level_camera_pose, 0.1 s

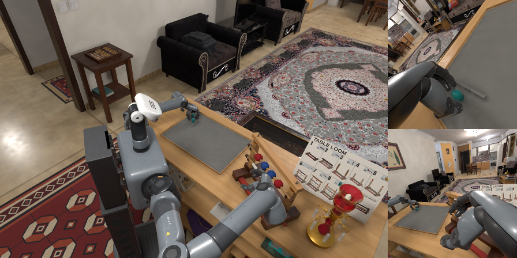R 242 844 643, -47 66 59, 66 -17 73, 55, tips 17 11 124, 27 82 124, 6 83 124, -13 40 66. L 16 1177 1451, 1 100 0, -94 1 -35, 37, tips 17 -20 124, 26 -73 125, 6 -74 124, -13 -40 67. Base. Camera 1223, 1 66 75, 100 -2 0
R561711411453566559566483573055t500500500i500500500m500500500r500500500 L504794613501600500406501465037t500500500i500500500m500500500r500500500 B500500500

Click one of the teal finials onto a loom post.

R561711411453566558566483573055 L504798613501600501406501465024t500491500i499509500m500508500
